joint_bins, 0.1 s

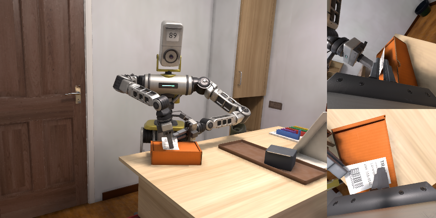R joints 97 8 -110 60 -63 67 131, 545 6 82, -1 26 -96, 100 6 0, 0. L joints 41 51 -67 116 -127 9 110, 455 29 98, 51 -84 -20, -34 1 -94, 11. Torso joints 419. Base. Camera 1758 -73 507, -98 3 -20, 2 100 4

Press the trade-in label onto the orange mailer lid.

128 128 128 128 128 128 128 0 129 135 126 132 132 125 127 25 128 128 128 128
